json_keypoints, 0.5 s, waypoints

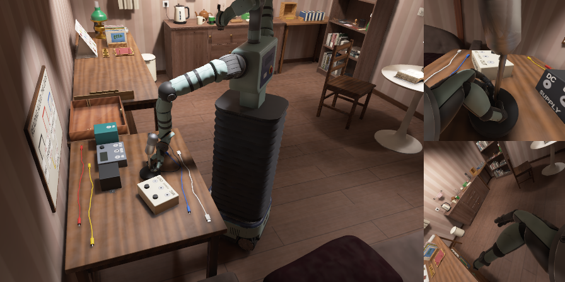R 396 -361 525, 90 -32 -28, -42 -80 -43, 81, tips 13 -10 103, 18 89 104, 3 90 105. L 286 576 35, 40 68 -62, 86 -51 1, 19, tips 14 -17 90, 14 -61 92, 5 -37 59. Base. Camera -474 1535 998, 34 -76 -55, -90 -43 4
{"right": {"points": [287.7, -322.2, 559.1, 417.3, -320.6, 546.8, 375.0, -400.9, 503.3], "thumb": [12.6, -10.3, 103.3], "index": [17.8, 89.0, 104.3], "middle": [3.4, 89.6, 105.3]}, "left": {"points": [237.6, 494.8, 108.6, 302.7, 566.3, 34.9, 268.9, 586.1, 34.7], "thumb": [13.7, -17.4, 90.3], "index": [14.2, -61.4, 91.9], "middle": [5.3, -36.9, 59.5]}, "base": [0.0, 0.0, 0.000]}

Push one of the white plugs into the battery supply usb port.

{"right": {"points": [287.7, -322.1, 559.2, 417.2, -320.6, 546.8, 375.0, -400.9, 503.3]}, "left": {"points": [234.2, 489.8, 111.0, 299.1, 561.4, 37.3, 265.6, 581.0, 37.1], "thumb": [13.5, -17.1, 90.3], "index": [14.1, -61.7, 91.8], "middle": [5.3, -36.9, 62.2]}}
